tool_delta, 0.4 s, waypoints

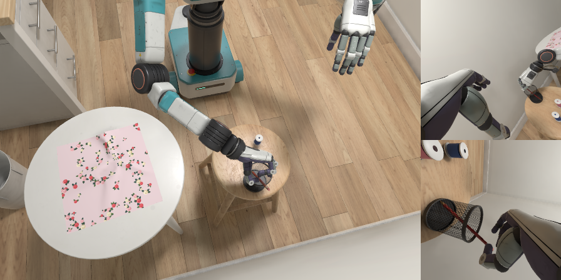R 191 805 213, 32 58 -75, 92 0 39, 12, tips 17 26 104, 18 69 106, 6 36 87, -9 31 78, -18 32 70. L 334 541 469, -6 94 -34, 15 34 93, 93, tips 15 10 122, 21 -103 119, 4 -105 123, -13 -106 119, -28 -101 98. Camera 1387, 3 92 40, 100 -3 0

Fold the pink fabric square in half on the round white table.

R502508482500500500501t500500500i500500500m500500500r500500499l500500500 L499501500500500500500
